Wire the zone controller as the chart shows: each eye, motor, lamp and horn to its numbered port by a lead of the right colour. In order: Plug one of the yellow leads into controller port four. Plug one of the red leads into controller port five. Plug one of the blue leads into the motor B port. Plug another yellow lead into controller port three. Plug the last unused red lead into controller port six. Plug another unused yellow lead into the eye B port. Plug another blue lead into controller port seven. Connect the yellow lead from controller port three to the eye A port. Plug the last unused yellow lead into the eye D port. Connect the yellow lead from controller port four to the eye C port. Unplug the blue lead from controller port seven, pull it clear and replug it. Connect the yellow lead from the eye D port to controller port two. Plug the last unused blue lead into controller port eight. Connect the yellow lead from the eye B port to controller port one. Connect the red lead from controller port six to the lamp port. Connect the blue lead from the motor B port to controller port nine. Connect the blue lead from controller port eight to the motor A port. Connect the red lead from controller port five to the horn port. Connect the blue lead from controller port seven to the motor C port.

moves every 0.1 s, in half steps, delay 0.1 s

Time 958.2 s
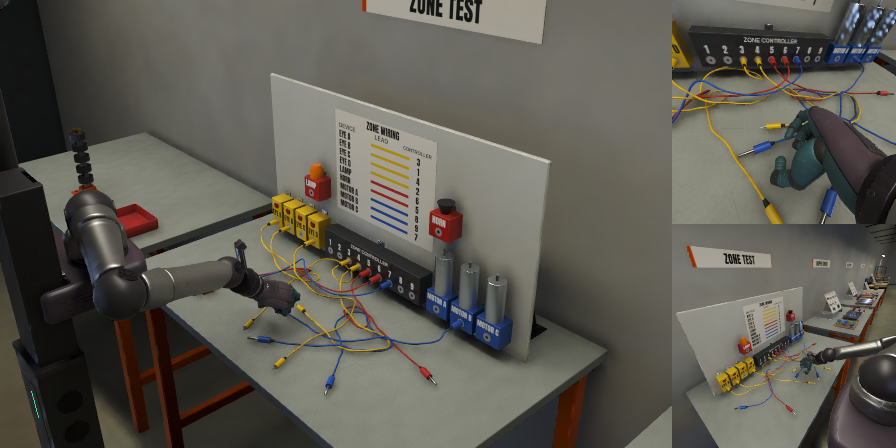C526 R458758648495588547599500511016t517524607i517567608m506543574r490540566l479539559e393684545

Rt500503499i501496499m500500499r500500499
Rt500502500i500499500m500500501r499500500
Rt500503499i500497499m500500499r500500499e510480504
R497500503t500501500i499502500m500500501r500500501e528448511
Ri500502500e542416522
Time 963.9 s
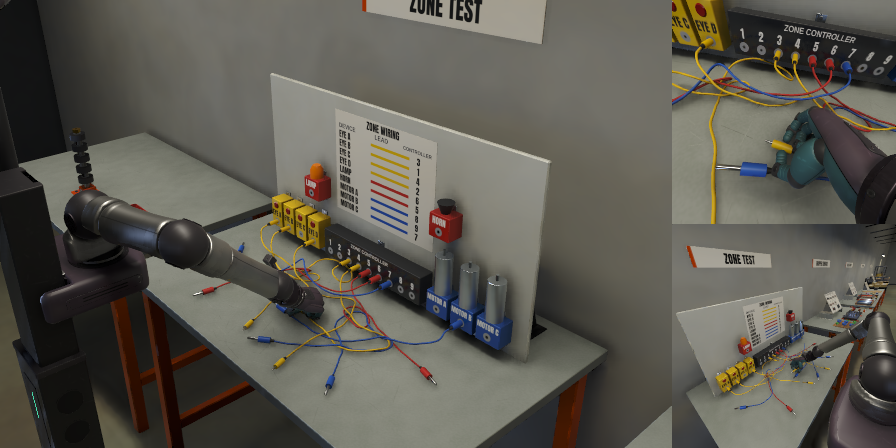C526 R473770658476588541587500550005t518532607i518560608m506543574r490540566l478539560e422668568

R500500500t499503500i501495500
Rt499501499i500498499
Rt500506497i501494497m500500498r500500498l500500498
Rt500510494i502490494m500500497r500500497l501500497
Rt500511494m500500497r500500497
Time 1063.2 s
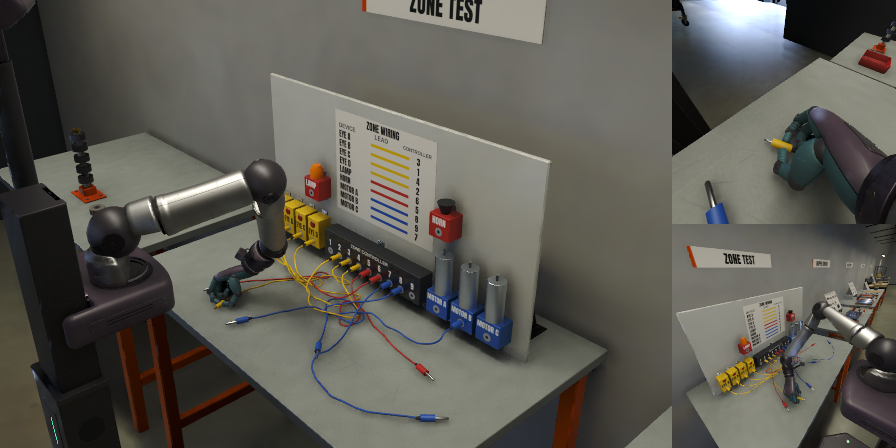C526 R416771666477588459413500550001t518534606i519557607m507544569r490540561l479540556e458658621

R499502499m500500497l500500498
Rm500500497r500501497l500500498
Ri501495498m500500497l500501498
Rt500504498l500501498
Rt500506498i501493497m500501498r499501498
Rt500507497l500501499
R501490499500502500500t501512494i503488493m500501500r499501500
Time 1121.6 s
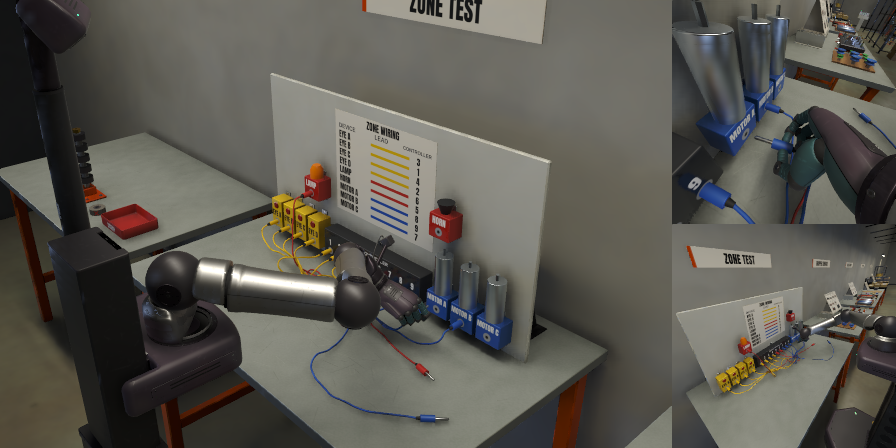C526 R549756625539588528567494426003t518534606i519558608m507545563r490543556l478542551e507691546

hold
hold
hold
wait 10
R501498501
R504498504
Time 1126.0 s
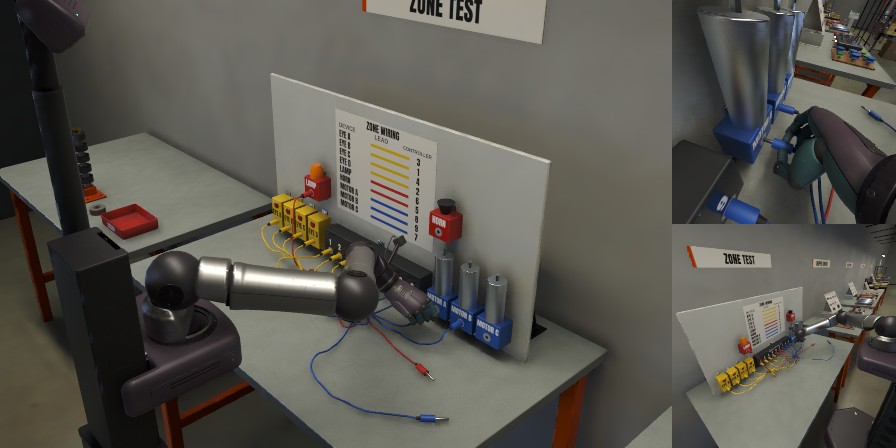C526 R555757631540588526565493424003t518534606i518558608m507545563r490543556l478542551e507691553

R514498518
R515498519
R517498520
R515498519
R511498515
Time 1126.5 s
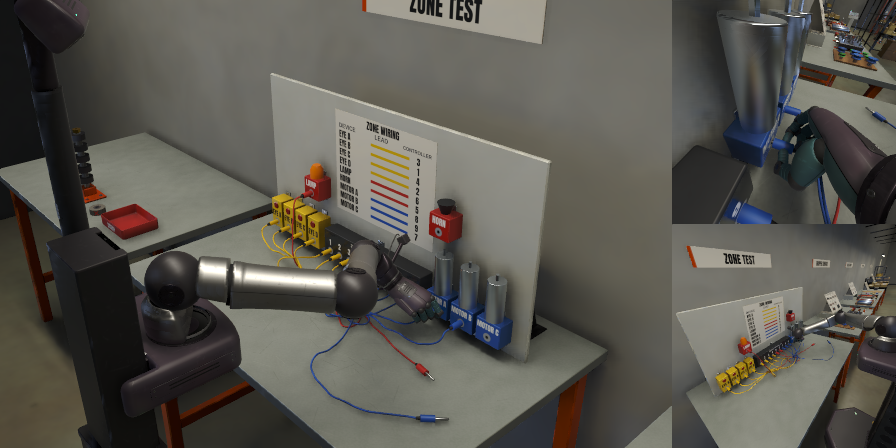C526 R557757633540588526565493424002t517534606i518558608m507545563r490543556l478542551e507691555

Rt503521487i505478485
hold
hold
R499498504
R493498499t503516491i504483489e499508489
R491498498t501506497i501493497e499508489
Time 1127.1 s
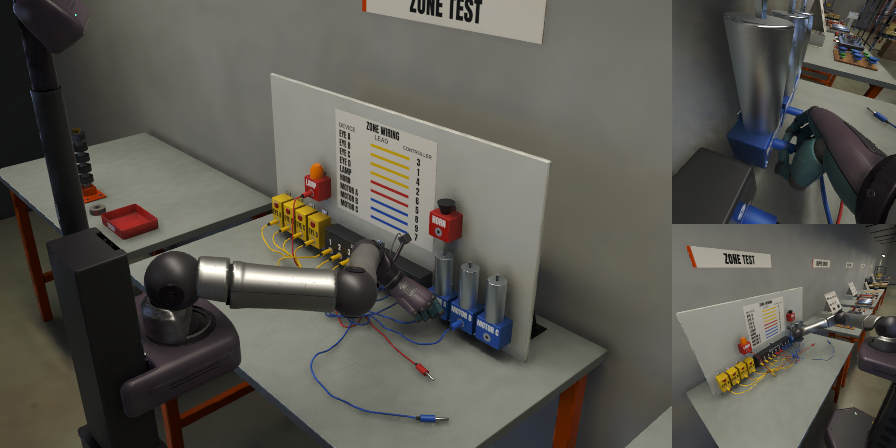C526 R558757633541587527565493424002t516534606i518558608m507545563r490543556l478542551e507691555

R491498498t500499500i500501500e500506494
Rt499497500i500503500e500502497
Rt499495500i500503500
hold
Rt500499500i500500499
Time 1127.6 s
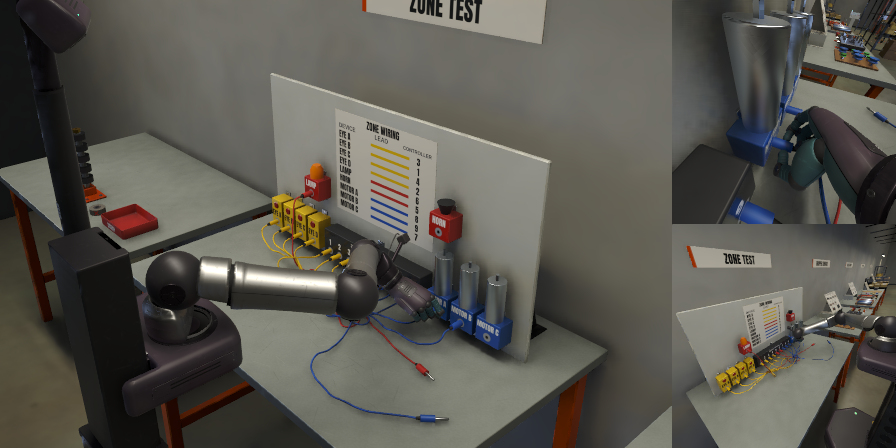C526 R557757634540587527565493425009t516530606i518563609m507545563r490543556l478542551e507692554

Rt500501500
hold
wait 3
R496494496i499500500
R482480484503500503500
R466466469505500507500
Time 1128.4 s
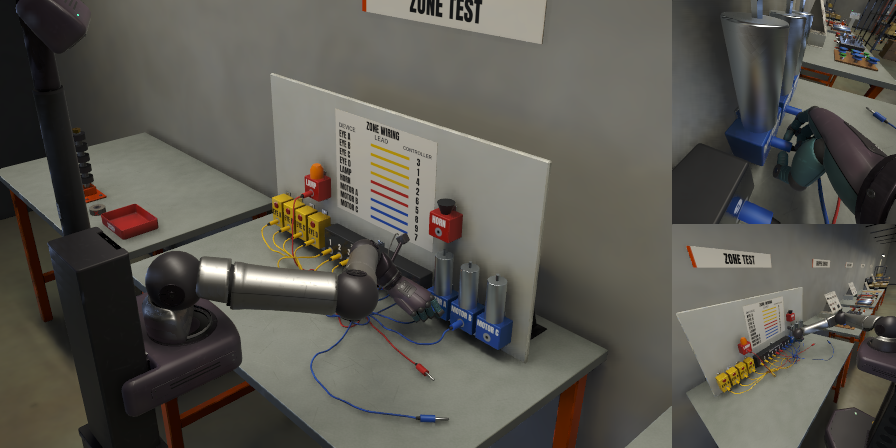C526 R556756633540588527565493424009t516530606i518563608m507545563r490543556l478542551e507691553

R449464449510500519500i500501500m500500501r500500501l500500501
R435474432512500532500t500495500i499506499m500499505r500498504l500499504
R430488425514498539500t499483504i498518503m500500506r500499503l500499503
R431502428514498539500t499483511i498524515m500500506r500498506l501498505e485516396
R440518438512498532500t499482516i499517516m500500506l500500503
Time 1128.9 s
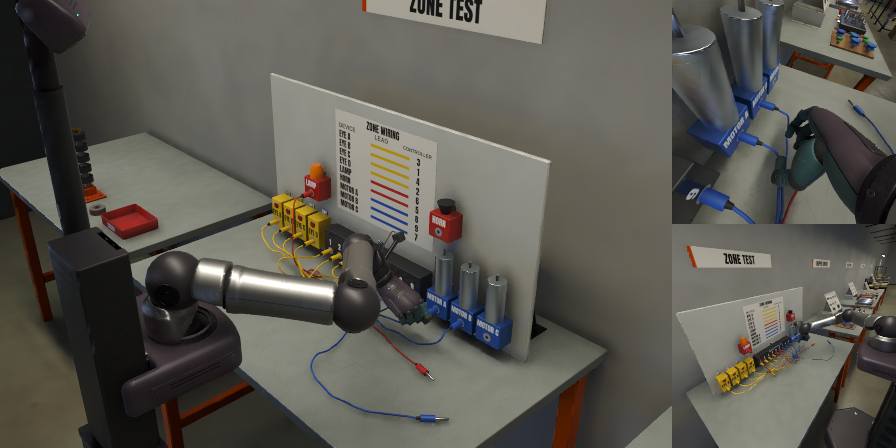C526 R543752620522591534565512425031t516516611i515581616m507545569r490541560l478540555e507689535

R451528453508498521500t500488513m500499505r500500504l500500503
R469524472t501493506i500502503r500500502l500500502
R485514487r500500502
R494506495t501498500
Rt499498500r500500501l501500501
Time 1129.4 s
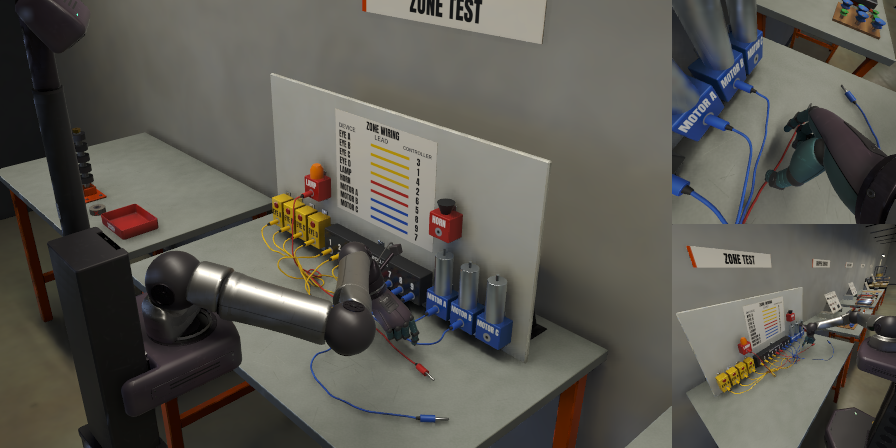C526 R537756615514592538564521426047t516504624i515590625m507544574r490540565l478540558e505692527

R499502499r500500501
Rl500499501
hold
R497500500
hold
R497500500
R499500499
R500502500
R506508505
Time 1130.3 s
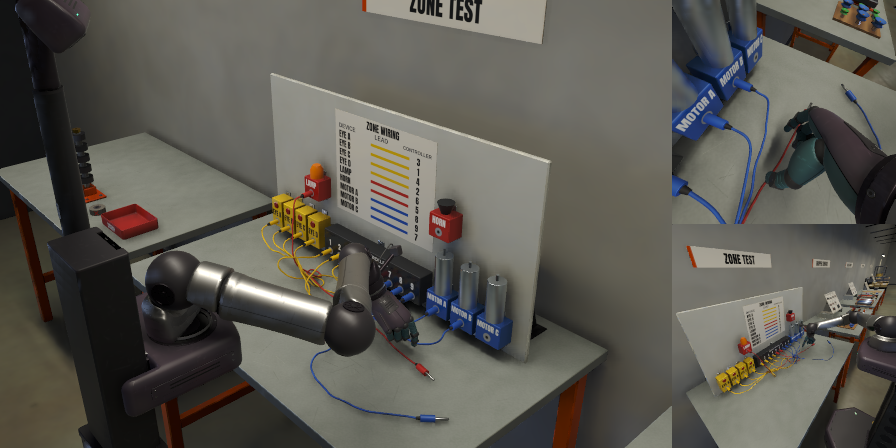C526 R537757614513592538564521426049t515503624i515590625m507544574r490540566l478539560e505693527

R512514511
R511522512
R506526505
R501528501
R496528499500500500500
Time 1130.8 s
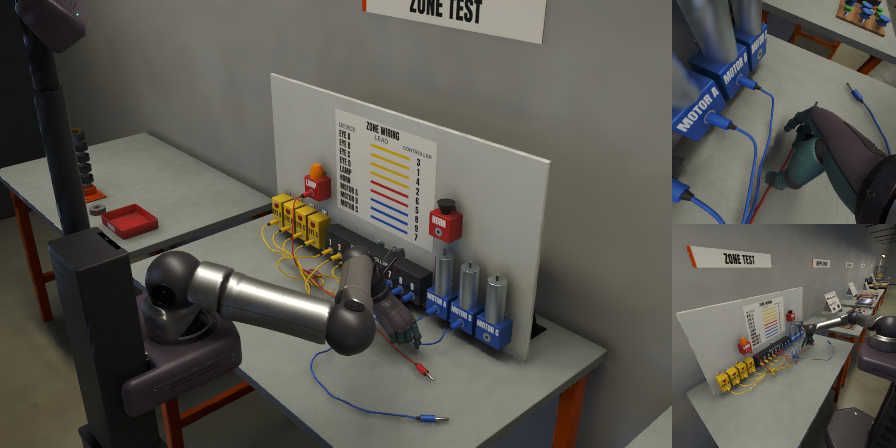C526 R538761616513592538564521426049t515503624i515590625m507544574r490540566l478539560e505694529

R486520495
R470510492e495516493
R461502490e495512488
R455502487
R455502487i499500500
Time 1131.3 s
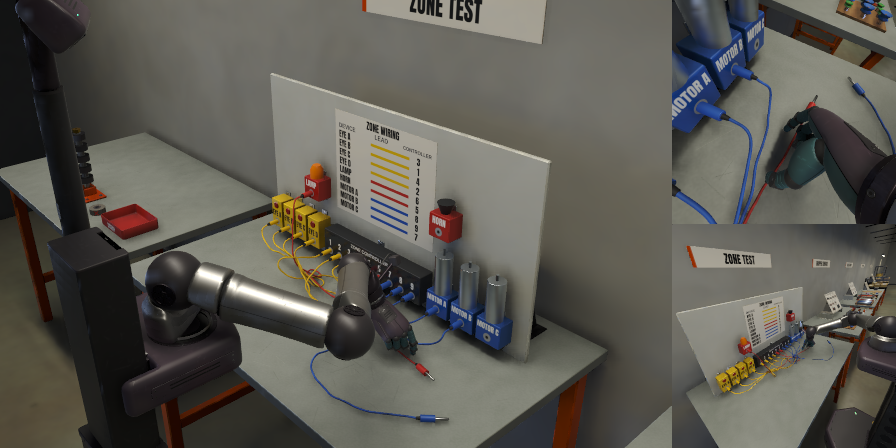C526 R533764615514592538564521426049t515503624i516590625m507544574r490540566l478539560e504697528

R454502486
R453502487
R453502487
R453502487i498500500
R453502487e495510490
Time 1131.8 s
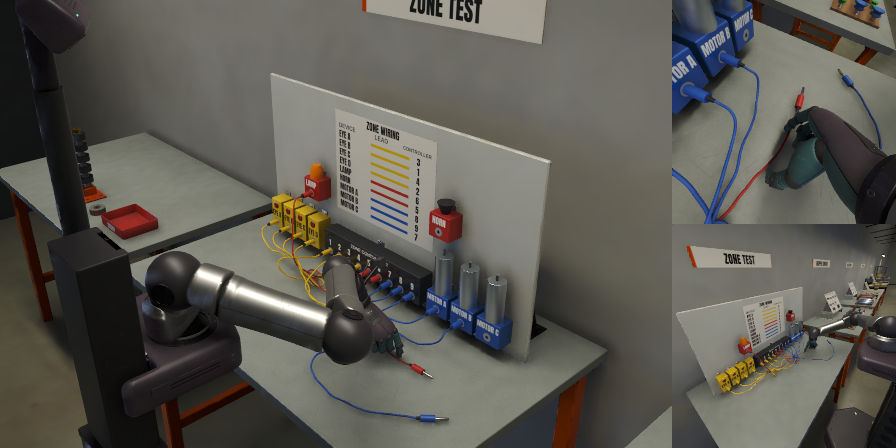C526 R525764612514592537564520426049t515503624i516591625m507544574r490540566l478539560e503697525

R453502487i498499500e494514489
R453502487
R454502486
R455498487
R465478491
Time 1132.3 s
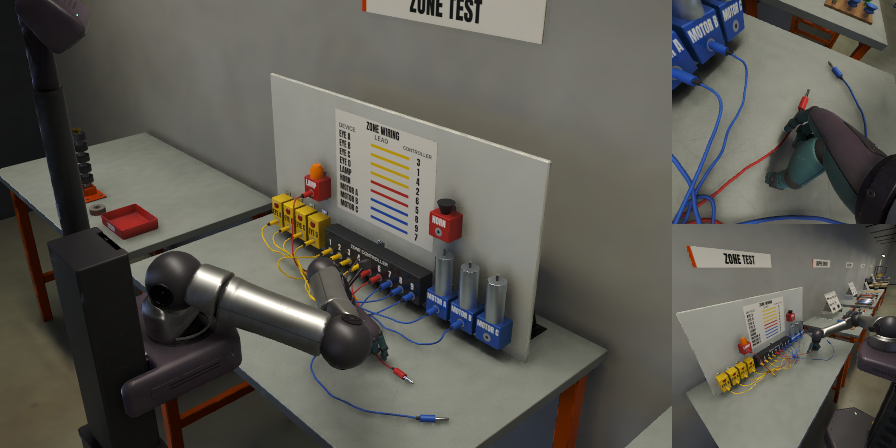C526 R516764610514592537564520426049t515503624i515590625m507544574r490540566l478539560e503698524

R480458495
R493458496i501500500
R497474497
R499490499
hold
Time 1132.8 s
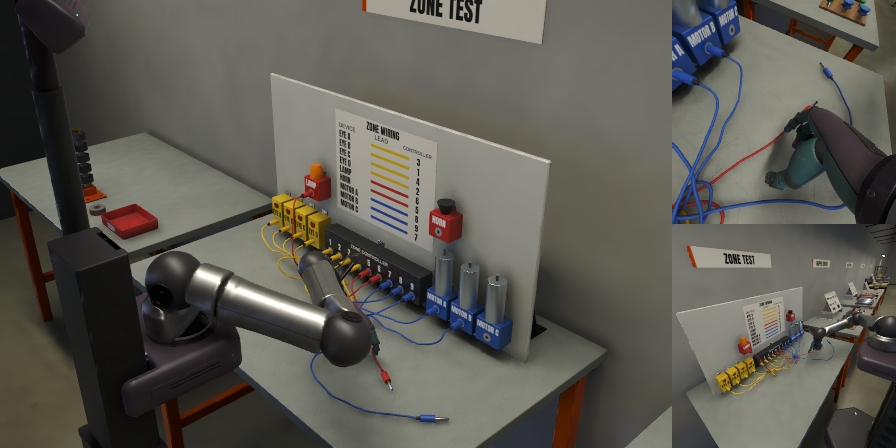C526 R513758609513592538564521426049t515503624i515590625m507544574r490540566l478539560e503696523

hold
hold
Re507470507
Re515434516
Re519404527
Re517390532
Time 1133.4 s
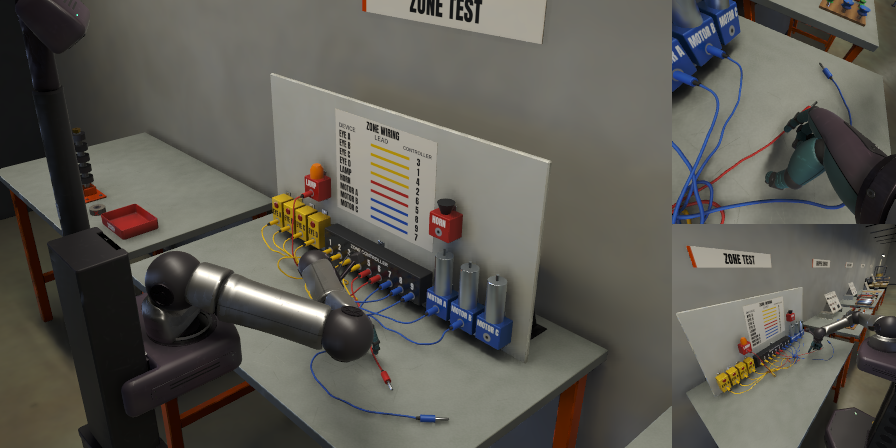C526 R513758609513592538564521426049t515503624i515590625m507544574r490540566l478539560e505687525

Re512384538
Re505388545
Re500388548
R497498500e495392554
Re489394557
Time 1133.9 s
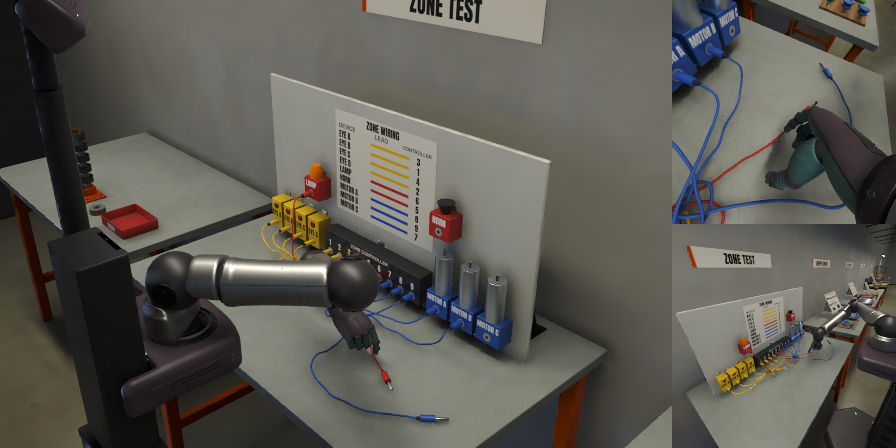C526 R513758609514592538564521426049t515503624i515590625m507544574r490540566l478539560e506664534

Re484400563
Re484424548
hold
hold
hold
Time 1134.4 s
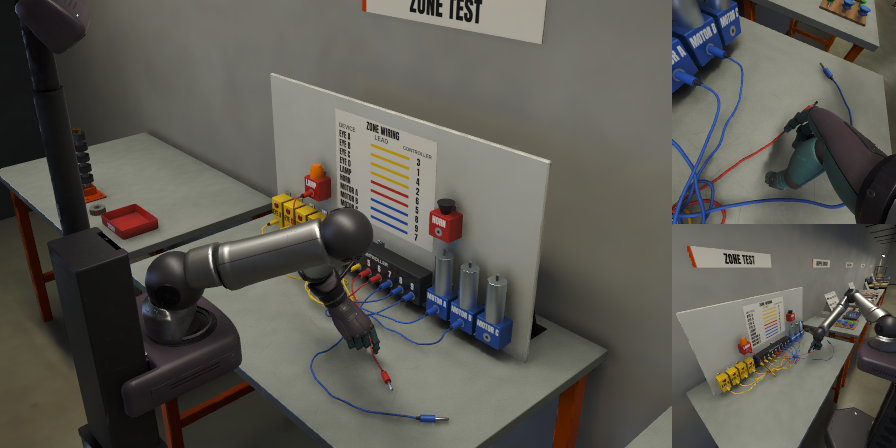C526 R513758609513592538564521426049t515503624i515590625m507544574r490540566l478539560e504651543

hold
R501478493500512500500t500501500i500499498
R505460488499526499500t501507495i501490486
R508458485497546495500t501512486i501489483
R506472487495562493500t500510484i501491486
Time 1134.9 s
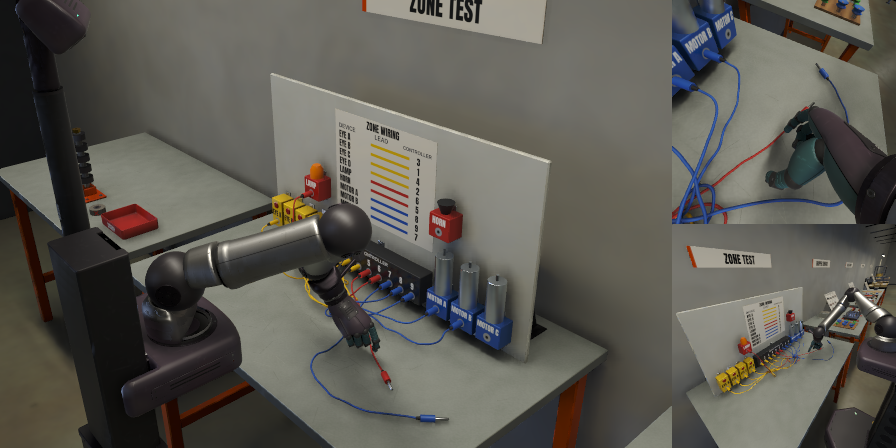C526 R514754608517592536558521421039t516508621i516581617m507544574r490540566l478539560e503648543

R505486488494574492500t500509488i501491495
R505494488493580493500t501510495i501490499
R506496487493580493500t501509498i501495500e510534546
R508498488493580493500t500503499i500496500
R506502490491580495500i500498500
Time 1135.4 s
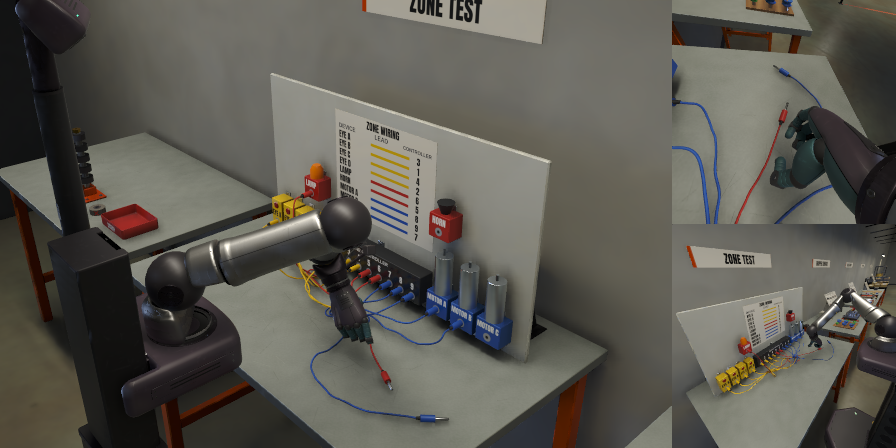C526 R516752605537591517510515402017t517524607i517569608m507544574r490540566l478539560e504652553

R508502491490580496500t500499500
R508502491491580498500t501503500
R509502490490580499500t500501500i500498499
R512504489490580499500t500505499i501494498m500500498r500500498l501501498
R512504489489580501500t500501499i500498499m499500500r500500499l501500500e502528528
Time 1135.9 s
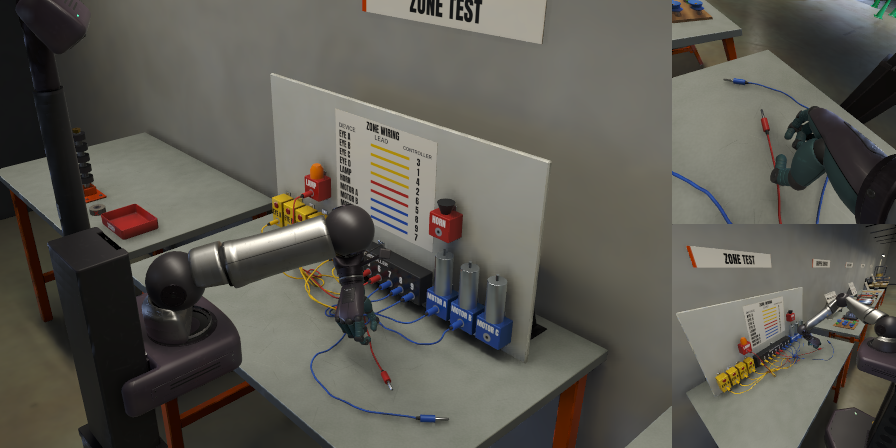C526 R519752602540591488454509412015t517525606i517566607m507544574r490540566l478539560e505660560

R514506491490580502500t501501500i500502501m500500501r500500501e501526525
R514506491490580502500t500500501r500500501e502530515
R515508489492580503500t500500501e506542505
R515512486492576503500e507546495
R516522485493566505500
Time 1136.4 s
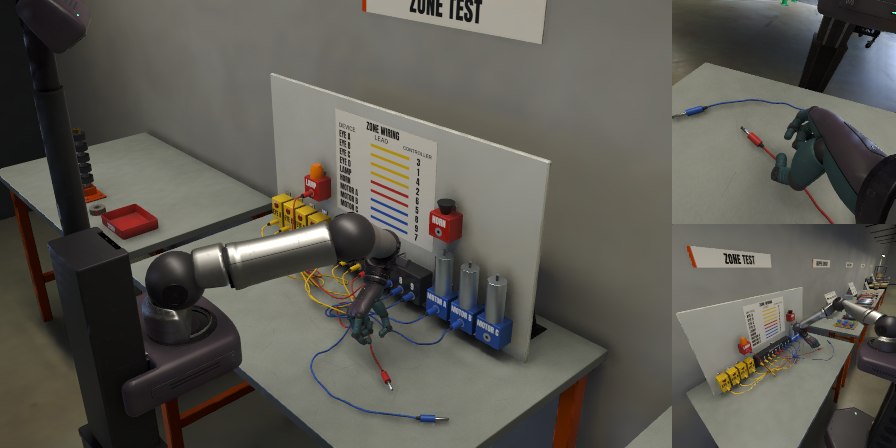C526 R521754599524589462413502451013t517527607i518567608m507544574r490540566l479539560e506667562

R515532484495550503500
R509528487497532503500
hold
hold
R499500499
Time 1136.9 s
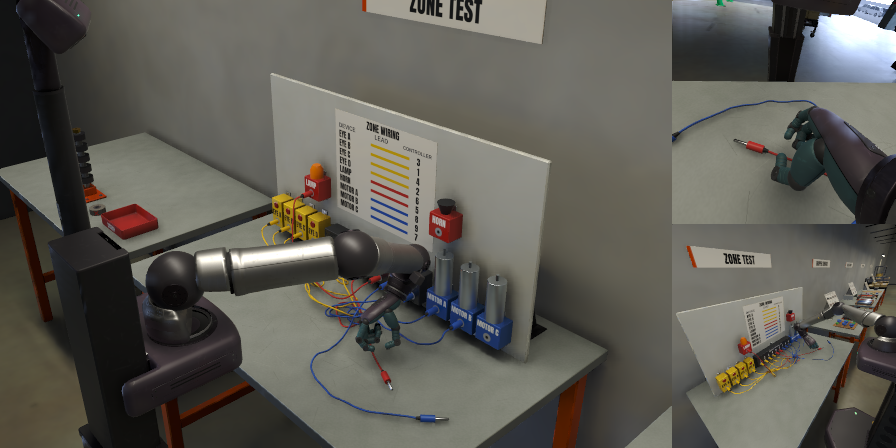C526 R523758596510588454402499478013t517527607i518567608m507544574r490540566l479539560e507673561

hold
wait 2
R504514471500496500500
R511528446500494497500
R513544431500494497500
R512550438500494497500
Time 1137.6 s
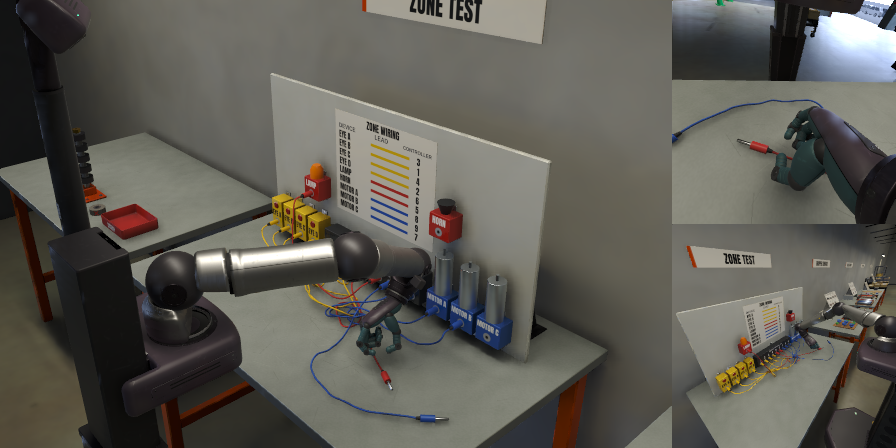C526 R524761591511588454403500476013t517527607i518567608m507544574r490540566l479539560e508674557

R506550460
R503542479
R501526493
R500514497
R499504499
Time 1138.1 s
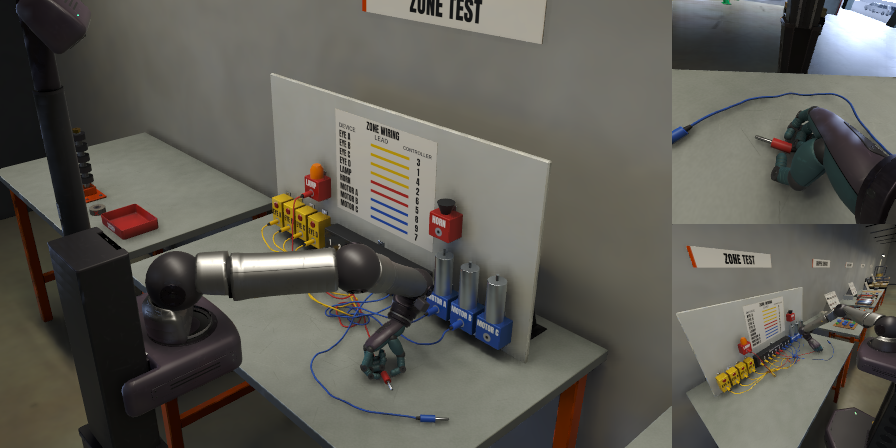C526 R526770585513588454403500474013t517527607i518567608m507544574r490540566l479539560e508678556

Rt500505500i500495500
hold
R499502499i500495500
Rt500502500i501495500
Ri501495500
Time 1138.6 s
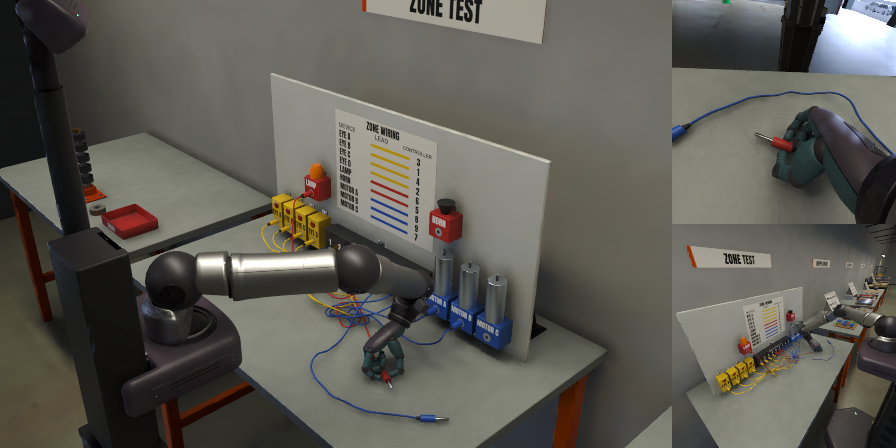C526 R526770585513588455403501474006t518532607i518562608m507543574r490540566l479539560e508678556

Rt500499500i500499500
Rt500501498i500497498m499500500r500500499l500500499
Rt501506496i501494496m500500497r500500497l500500498
Rt501509495i502491495l501500497
Rt501508497m500500497r500500497
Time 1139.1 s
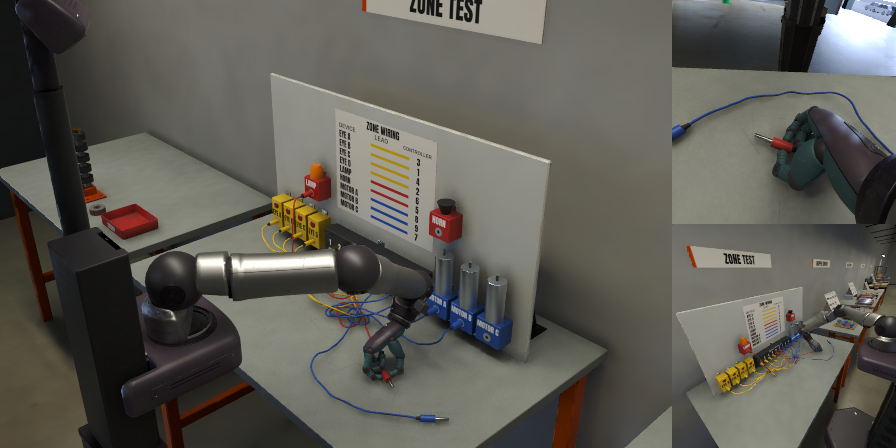C526 R526770585513588455403500474004t518533605i518559607m506544572r490540564l479539558e508678556

Rt500507498i501492497m500500497r500500497l501501497
R499500499t500503500i500495499m500500497r500500497
Rt500503499m500500497r500500497l500500498
Rt500504498i501494498m500500497r500500497l500500498
Rt500505497i501493497m500500497l500500498
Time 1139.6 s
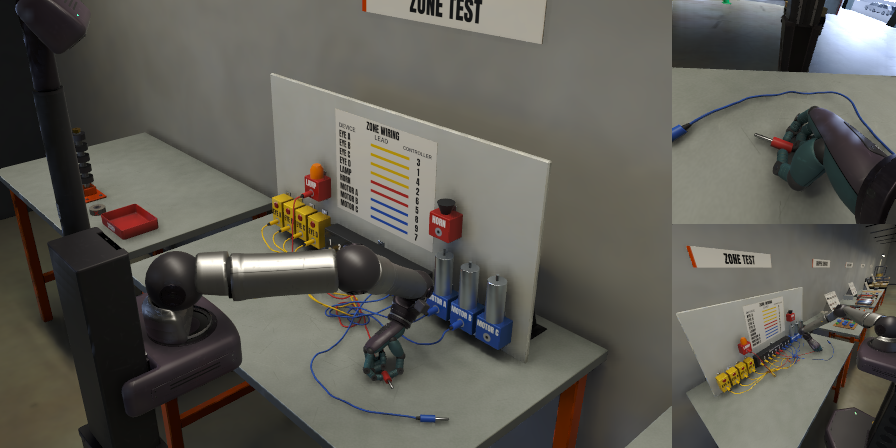C526 R526770585513588454403500474003t518533606i518559608m506544567r491540559l479539554e508678556

Rt500507496i501492496m500500497r500501498l500501498
Ri502491496m500501498
Rt501508496i502490495m500501498r499501499l500501499
Rr499501499l500501499
R496490499500498500500t501514493i502485492r499502499
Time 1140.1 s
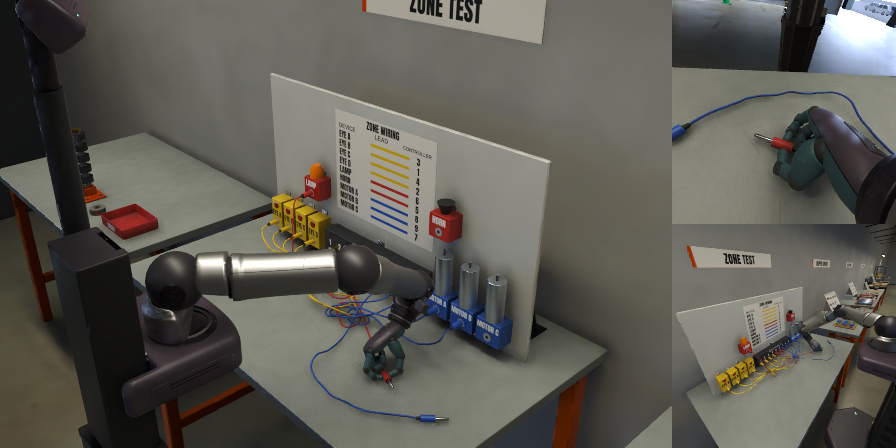C526 R526770585513588454403500474003t518533606i519559607m506545563r490541557l479541552e508678556

R490468499500496500500t502520488i504480487
R473440500500486500500t502518489i503482488
R449420500501468501500t502515492i501484491m500501499r500501499l500501499
R425408503501450501500t502510495i502488494r500501498
R407404505501434501500e485402487
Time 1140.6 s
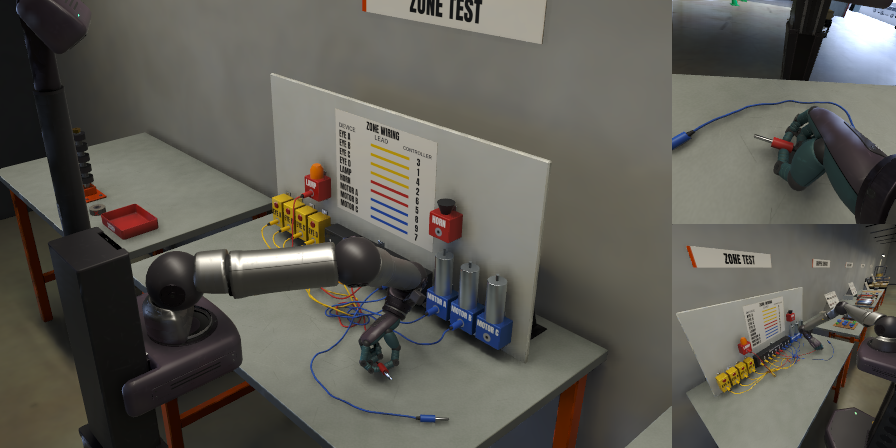C526 R521761585517588457407500463003t517534605i519558608m506545562r490543556l478542551e507666553

R412398515501426501500t502513494i501486492e479402505
R436392526501422501500t502515492i499484489m500500501r500500501e466386529
R474390541501422501500t503517491i500482488l500500501e458386541
R509396550500422503500t503519489i501480486e449386548
R537404555500422503500i503481487e450404538
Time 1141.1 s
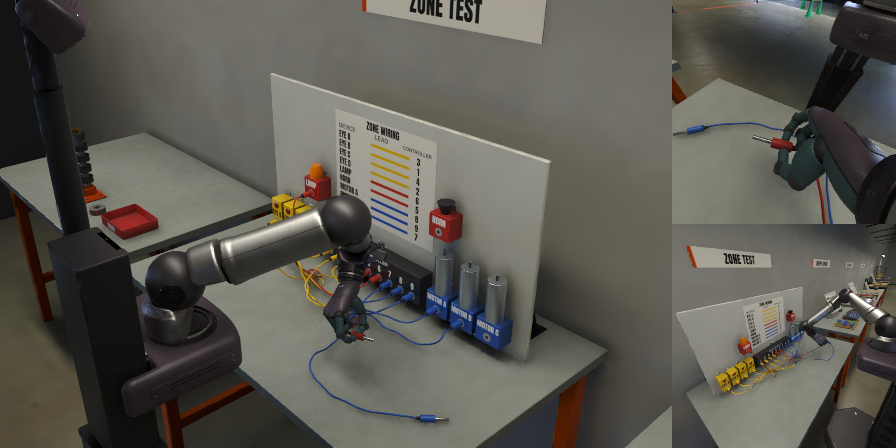C526 R509740591536589473439501421003t518534606i518558608m506546563r490543556l478542551e500643558

R554410554499420501500t502514493i503485491m500500499r500501499l500500499e456422522
R564414554500420500500t502510496i502489494
R568418556500420500500i502488493r500500499
R571418555500420500500t501513493i502486491l501500500
R573416557499420501500t501516492i502484490m500500501
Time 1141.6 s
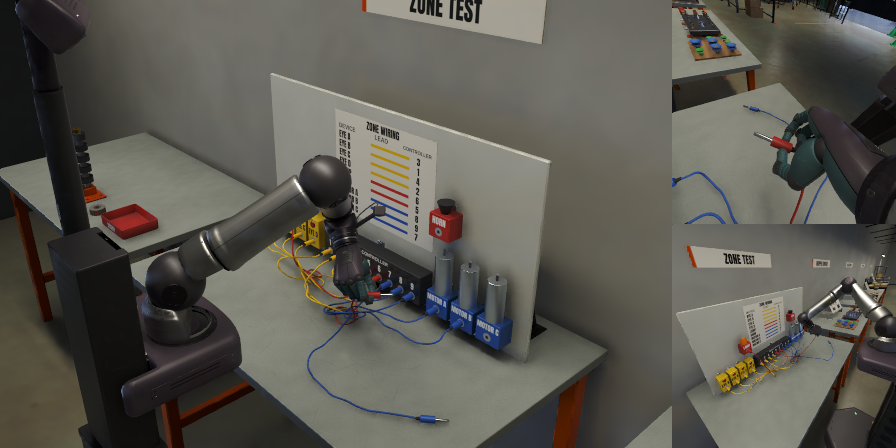C526 R521722604544590497491501400003t519533606i520558608m506546562r490544555l477542550e492629559

R577414558499420501500t502518490i503482488
R581412562500420500500t502520489i503480486l500500501
R586416563500424500500t503522487i505479485e485476460
R586426563500430500500i505479485
R579452559500444500500
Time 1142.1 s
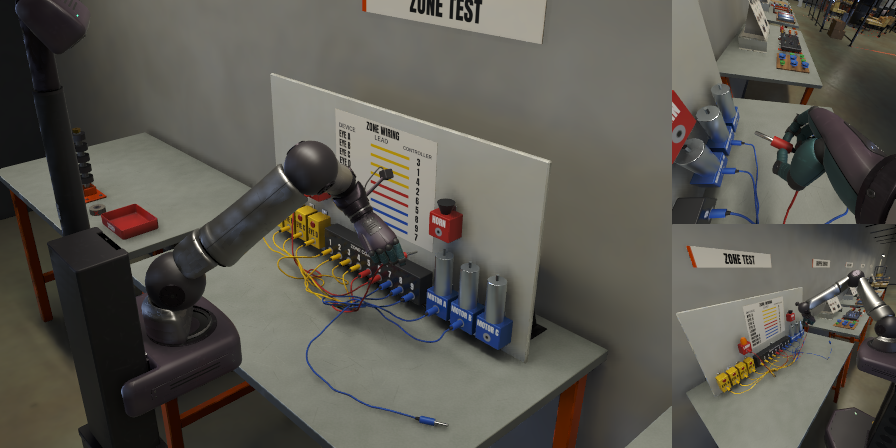C526 R537704618537591520546500411003t519534606i518558608m506546563r490543555l478542551e488622552

R564488549500460500500
R544510534501476499500
R525514517
hold
hold
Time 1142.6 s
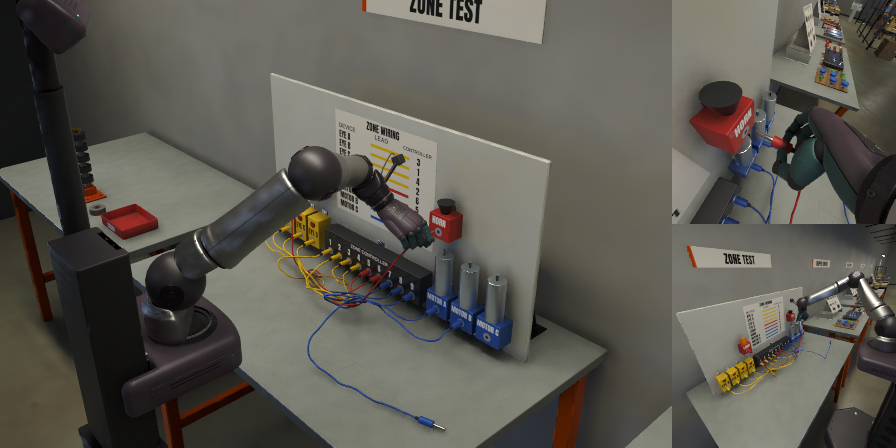C526 R548702627532591527566500424003t519534606i518558608m506546563r490543555l478542551e490625552

R499500499
hold
hold
hold
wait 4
R501500501496498504500
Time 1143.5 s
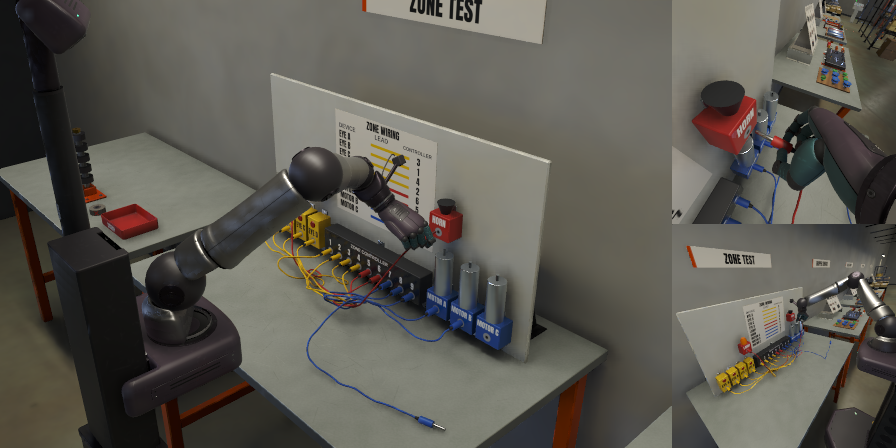C526 R548703627532590528565500424003t519534606i518558608m506546563r490543555l478542551e490625552

R503502505494494510500
R506502508492494512500
R507500507t501521488
R507498507
R509498505
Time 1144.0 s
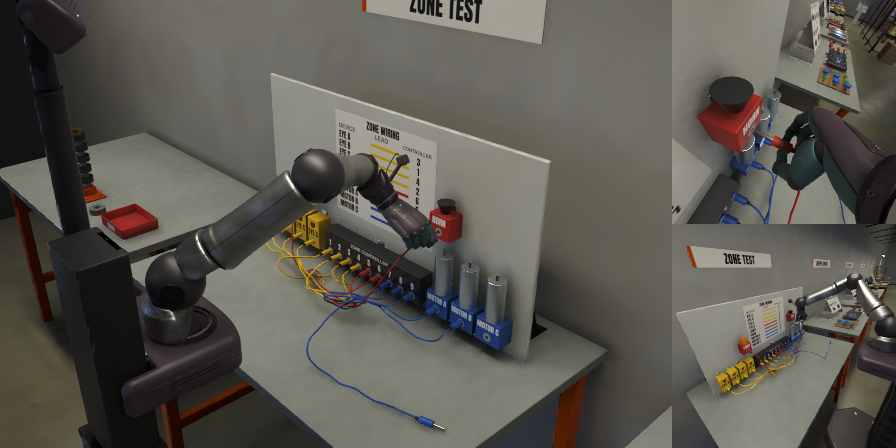C526 R549703629526593525567501426003t519534606i518558608m506546563r490543555l478542551e492627554

R509498505
R507498504
R506496505
R507494504
hold
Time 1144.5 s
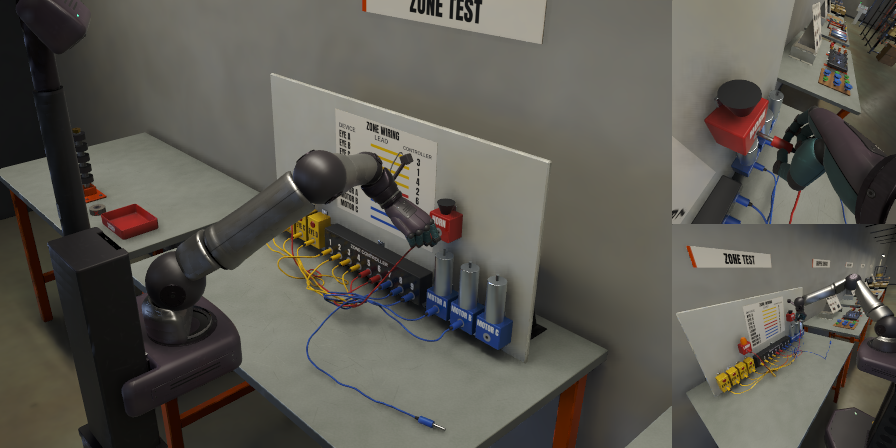C526 R551703630526593525567501426003t518534606i518558608m506546563r490543555l478542551e492628555

hold
hold
hold
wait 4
R503496500
R507494504
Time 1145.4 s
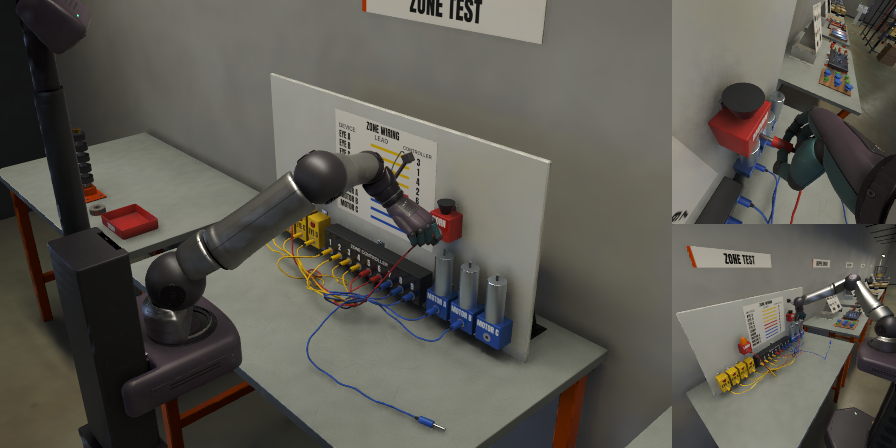C526 R552703630526593525567501426003t518534606i518558608m506546563r490543555l478542551e492628555

R509496508
R510496509
R511498512
R512498513i505479484
R512498513
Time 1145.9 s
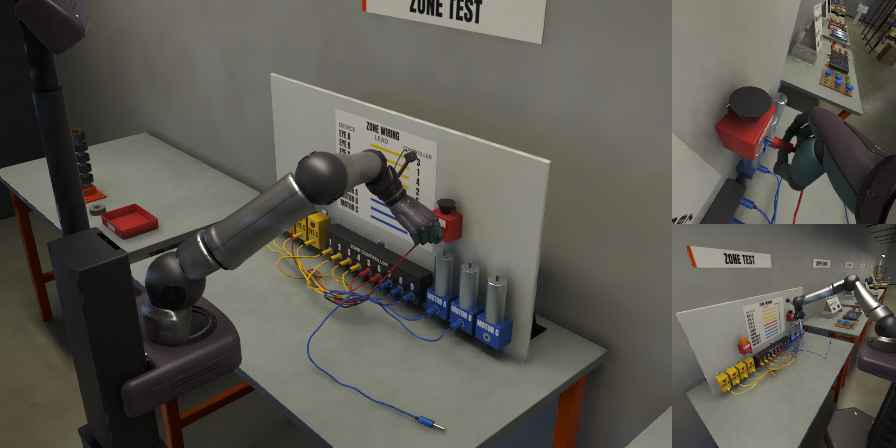C526 R554703632526593525567501426003t517534606i518558608m506546563r490543555l478542551e493630557

R512496513
R515498516
R517496517
R517498517
R515498516
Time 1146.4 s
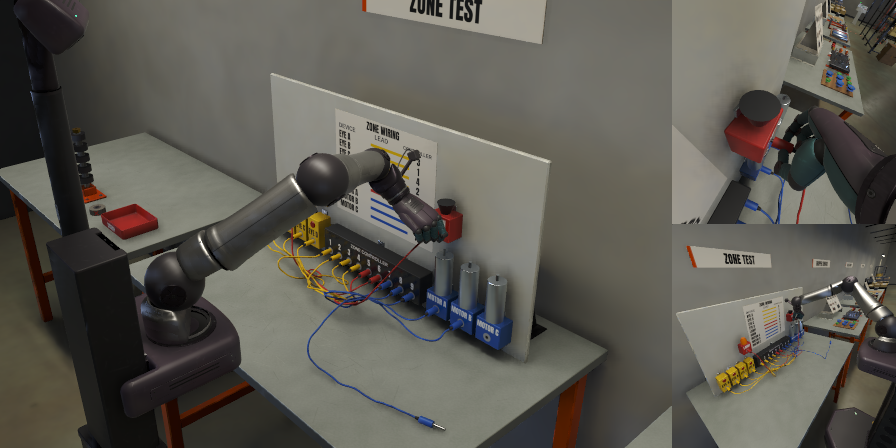C526 R556703634526593525567501426003t517534606i518558608m506546563r490543555l478542551e494631560

hold
Rt504521487i505479485
hold
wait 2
R500498503
R494498498t503516491i504483490
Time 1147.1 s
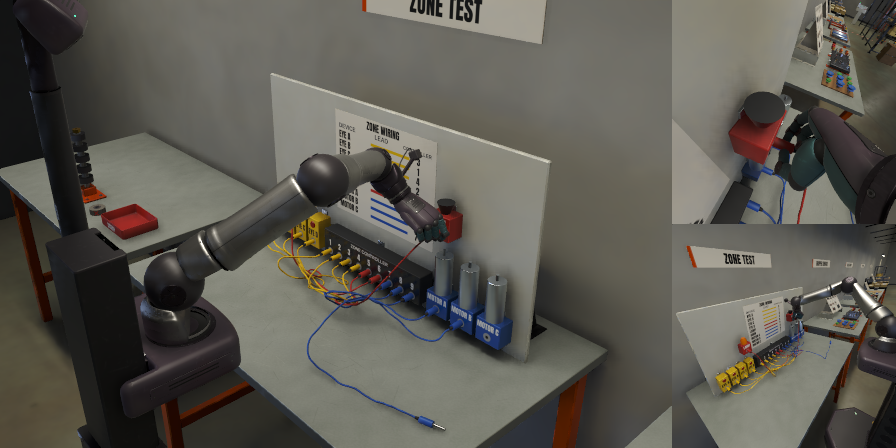C526 R556703634527593525567501426002t516534605i518558608m506546563r490543555l478542551e494632560

R493498496t501506497i501494497
Rt499499500i500501500
Rt499497500i500502500
R497498497t499495501i500502500
Ri500501499
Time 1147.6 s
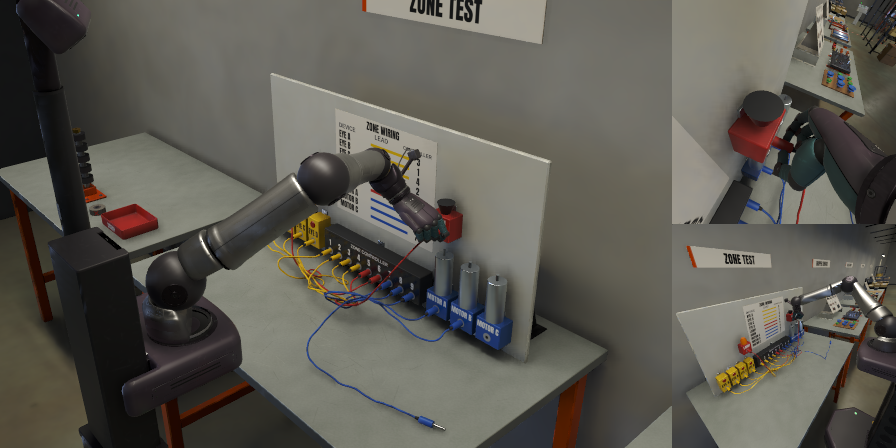C526 R556703634526593525568501426008t516531606i518561608m506546563r490543555l478542551e493631559

Rt500499499i500501499
Rt500502499
Rt500502499
Ri499502500m500499502r500499502l500499501
R497496497t501500500i500502500m500499505r500499504l500499502
Rt501499501i500501500m500500506r500498507l501498505
R494492495m500500506r500499504l501499503
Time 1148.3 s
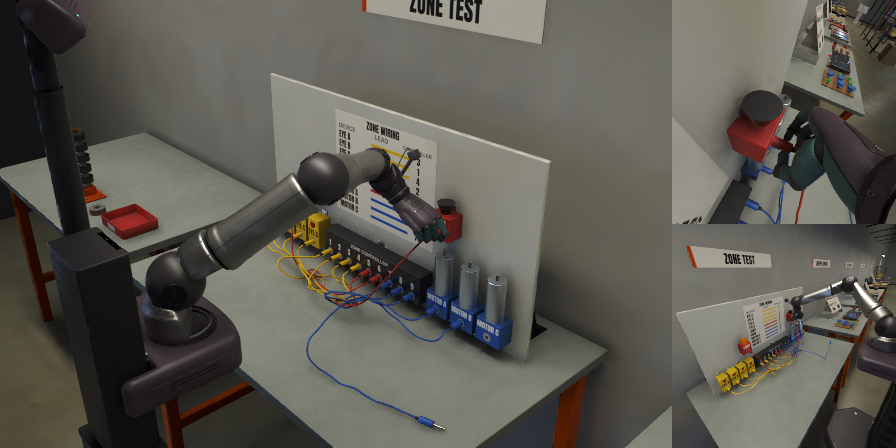C526 R556702634526593525568501426009t517531606i518564608m506545567r490542560l478541553e493630559

R483470483m500499505l501499505
R468444466500502500500t500496500i499503500m500499504r500500502l501499504
R447430439500514497500m500499503l501499503e466446451
R431438412501526496500r500500502
R429480391501538496500i500501500r500500502l500500501
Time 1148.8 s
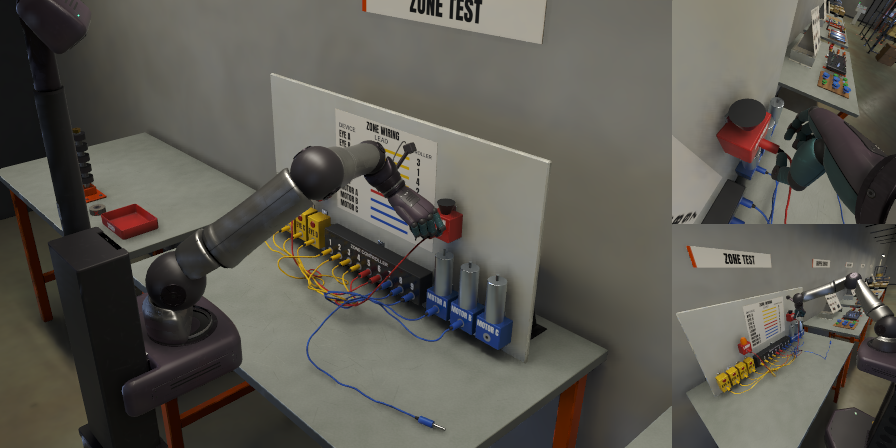C526 R550694628528593524565501424013t517527606i517567608m506543573r490541563l479539559e488622552

R434524379503546497500
R443564377501550499500
R455588379503554497500r500499501
R466602382501556496500
R475610384501558496500r500499501
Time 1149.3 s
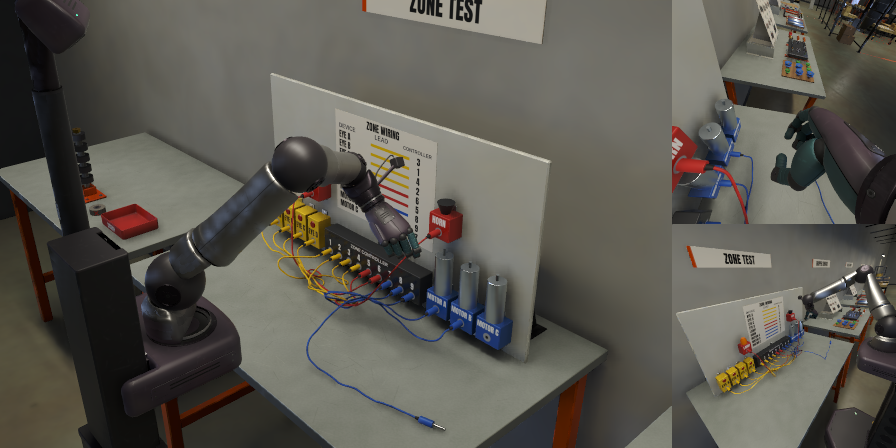C526 R538702603538591515536501407014t517526606i517567608m506543574r490541565l479539559e485618544

R484616389498558496500e541550491
R489618392498560496500e549562490
R492620394498558496500
R492618394500558494500
R488616393500554494500
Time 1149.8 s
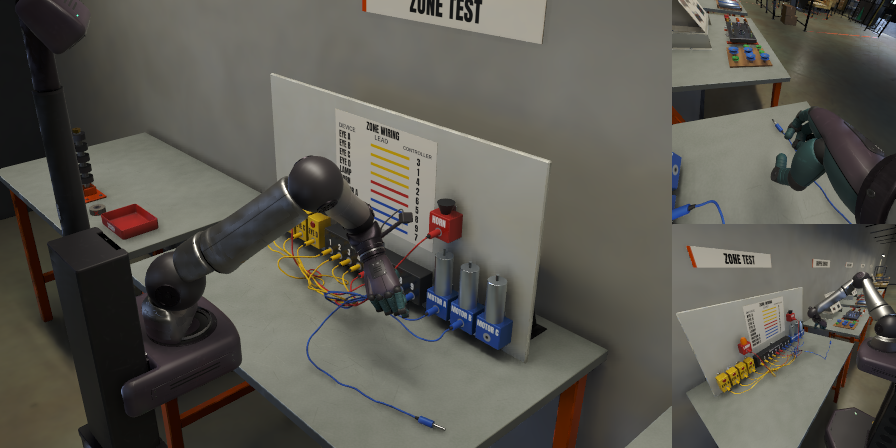C526 R536726580544590498495500400014t517526606i517567608m506543574r490540566l479539559e494630541

R485612393498552496500
R481606398498548496500
R480600408498542496500e529568470
R483592429500530497500e527566476
R487580448499520499500e523560483
